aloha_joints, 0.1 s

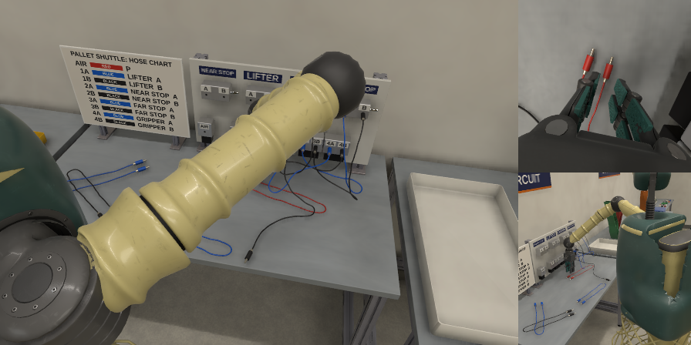R joints 107 12 44 86 -63 -49 -51, 802 9 838, -1 5 -100, 96 28 1, 28. Torso joints 689. Base. Camera 3 -553 1665, 63 43 -65, 59 -81 3
[1.859, 0.216, 0.767, 1.492, -1.094, -0.859, -0.883, 0.25, 0.689, 0.000, 0.000, 0.000]

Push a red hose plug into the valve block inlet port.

[1.846, 0.195, 0.746, 1.483, -1.108, -0.843, -0.866, 0.25, 0.689, 0.000, 0.000, 0.000]
